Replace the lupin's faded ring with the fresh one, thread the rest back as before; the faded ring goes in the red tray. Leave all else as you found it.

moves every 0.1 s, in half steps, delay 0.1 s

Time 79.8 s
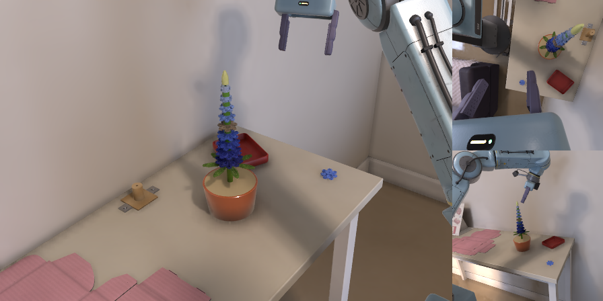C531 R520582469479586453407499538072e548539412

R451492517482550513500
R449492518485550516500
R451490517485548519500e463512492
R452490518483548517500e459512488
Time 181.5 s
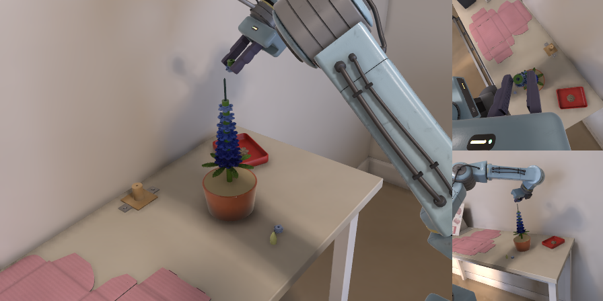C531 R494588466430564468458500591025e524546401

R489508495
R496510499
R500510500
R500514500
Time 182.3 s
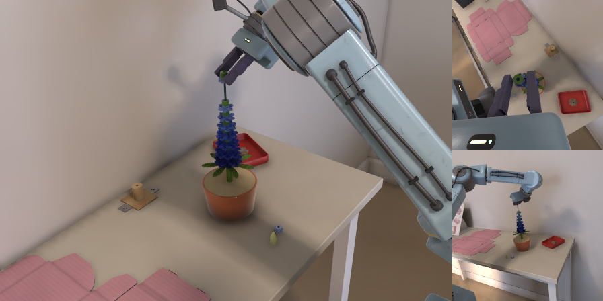C531 R490593465430564468458500591025e521548400

R499538499
R500528500
R501516501
hold
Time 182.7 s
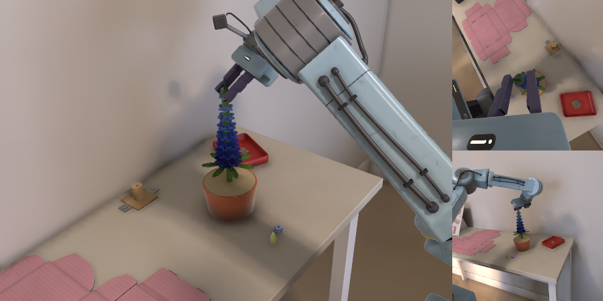C531 R490601465430564468458500591025e518551401

R500502500
hold
hold
R500500500500500500510
R500500500500500500508
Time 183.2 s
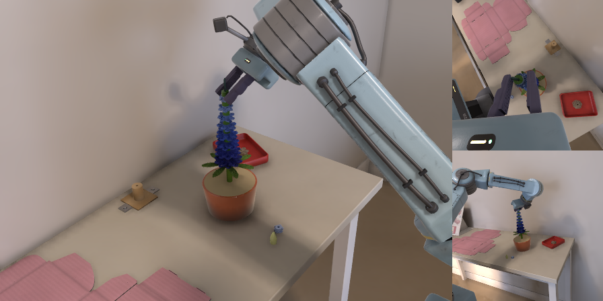C531 R490602465430564468458500591025e518551401

hold
hold
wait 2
R519498512
R540500522500500500503
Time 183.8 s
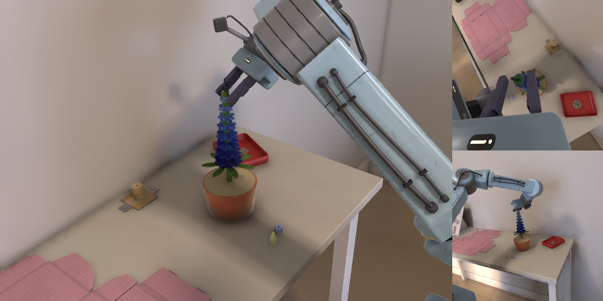C531 R490602465430564468458500591033e518551401

R554518516
R551544496e509504514
R543570478
R536588462
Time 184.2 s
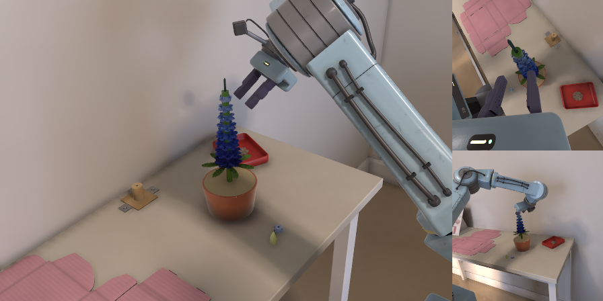C531 R500606467430564468458500591036e522551406

R532598455
R530600457e476528508
R527600460e476538513
R526600461e479542519
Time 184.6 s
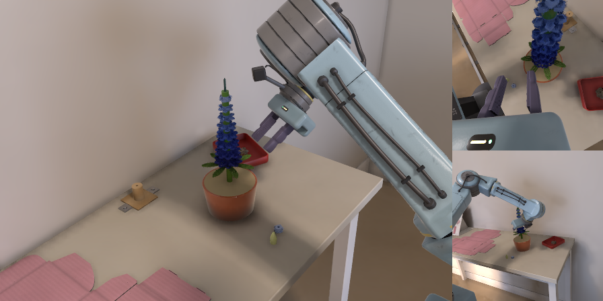C531 R508627458430564468458500591036e519555407

R528602463
R526596467
R523586470
R518568476
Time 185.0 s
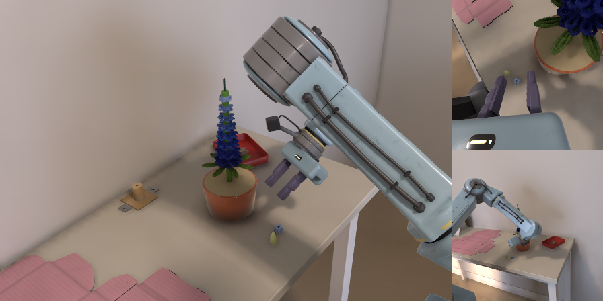C531 R513646451430564468458500591036e515565412

R514546483
R508528491e492522509
R504512496
hold
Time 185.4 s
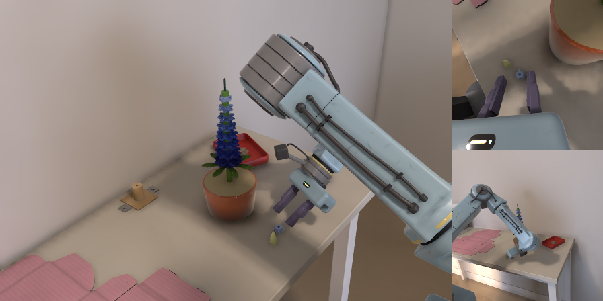C531 R517660446430564468458500591036e514572416

hold
hold
R490512493
R481522485
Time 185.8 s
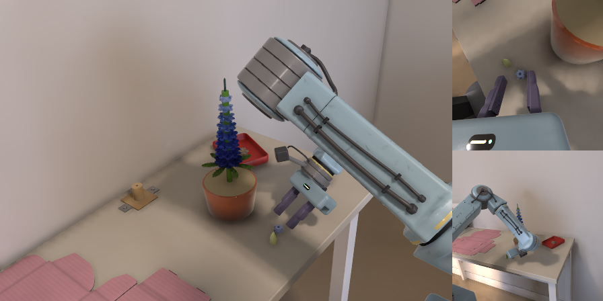C531 R517660445431564468458500591036e513572416

R487524485
R497522492
hold
R500504500
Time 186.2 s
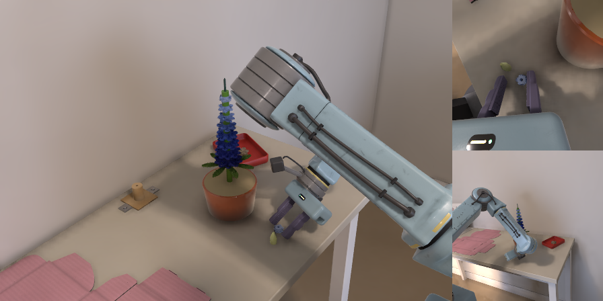C531 R515665443430564468458500591036e511575415

R500500500
hold
R500500500500500500481
hold
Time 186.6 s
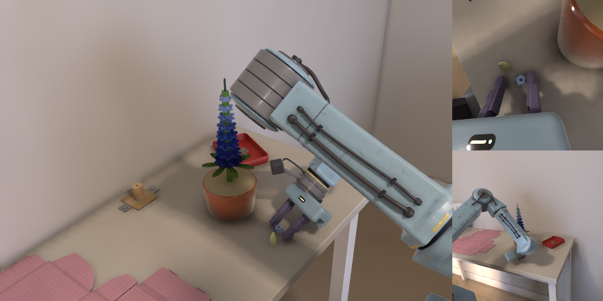C531 R515666443431564468458500591036e510576415

hold
hold
R500500500500500500494
hold
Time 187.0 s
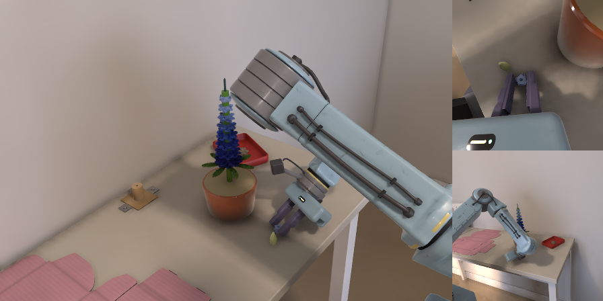C531 R515666443430564468458500591021e510576415

hold
R500476500
R499450501
R495424509e509446470
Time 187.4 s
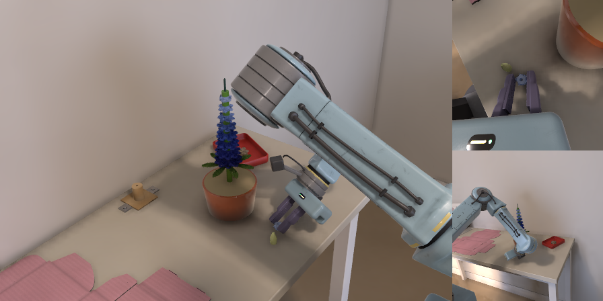C531 R515662443430564468458500591020e511574415

R486408517
R479404527
R477404533
R477406536
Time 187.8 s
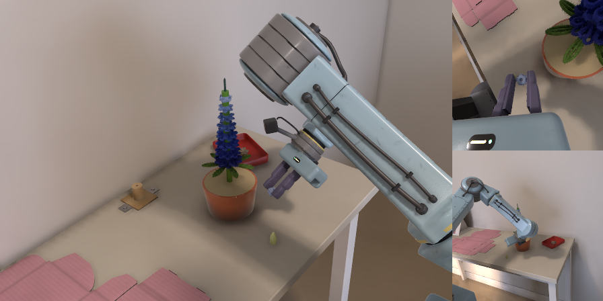C531 R511643448431565468458500591020e514561408

R477404536e516462477
R477404536e517468480
R477404533e521468484
R478402534e522470488
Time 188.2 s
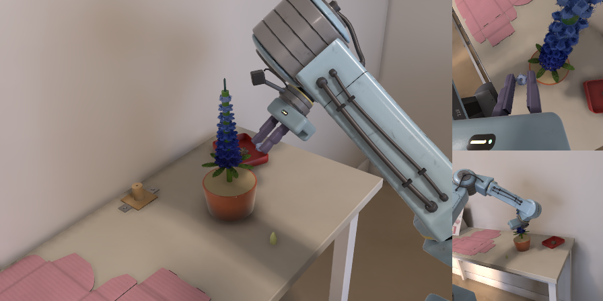C531 R506621455431565468458500591020e518552403

R478404534
R477408533
R478412532
R479422527
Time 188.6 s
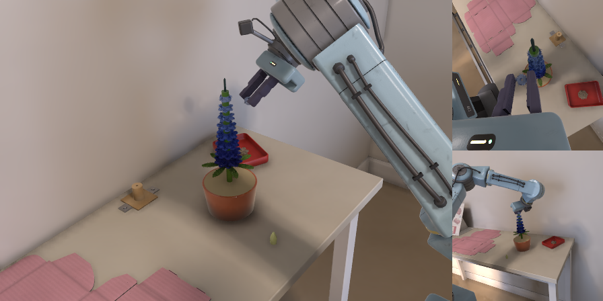C531 R501600463431564468458500591020e523546401

R485440522
R489458514
R493476507
R497490503
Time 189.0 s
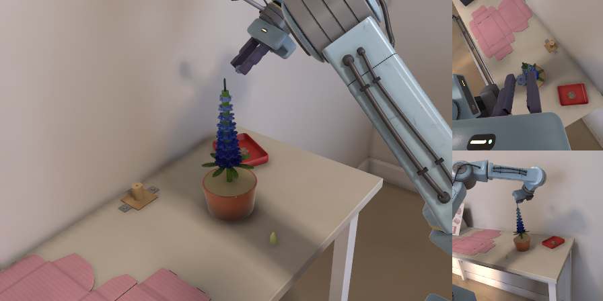C531 R498588467430564468458500591020e527545403

hold
hold
hold
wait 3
R486500495
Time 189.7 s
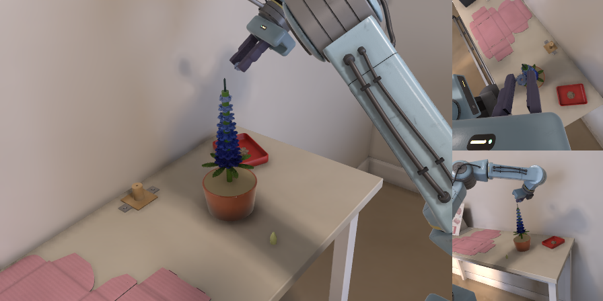C531 R497588467430564468458500591020e527544403

R474500489e479508488
R469502487
R473502488
R481504490
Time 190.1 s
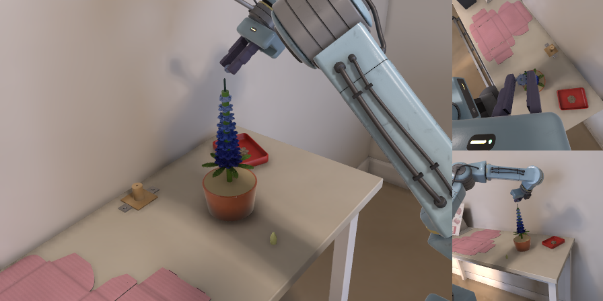C531 R492588465430564468458500591020e524546401

R489508495
R496510499
R500510500
R500514500
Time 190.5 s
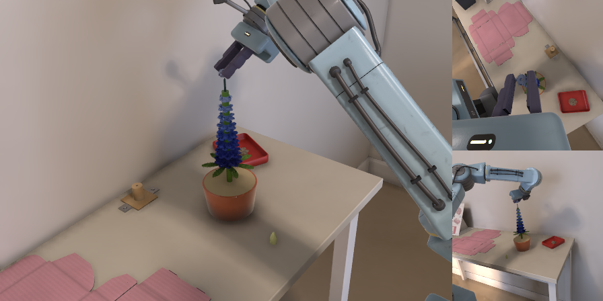C531 R490589464430564468458500591020e522547399

R500518500
R497526500
R497530500
R500524500
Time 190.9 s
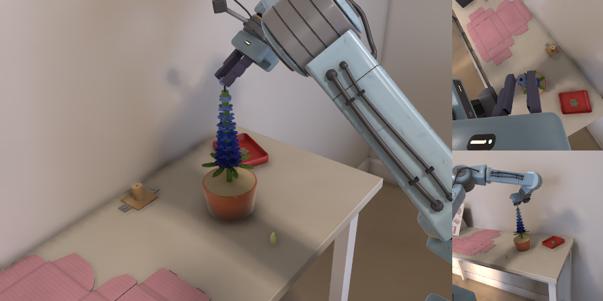C531 R490593464430564468458500591020e521548400

R500516500
hold
hold
hold
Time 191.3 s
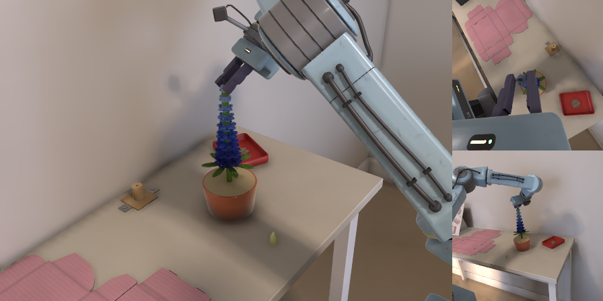C531 R490597464430564468458500591020e520549400

R499500499500500500510
R500500500500500500508
hold
hold
hold
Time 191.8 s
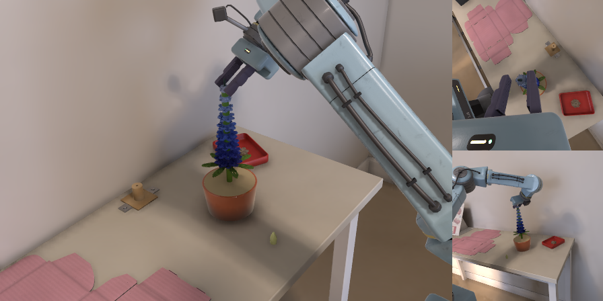C531 R490597464430564468458500591029e520549400

hold
R516500510500500500504
R534500519
R544514517
R543534505
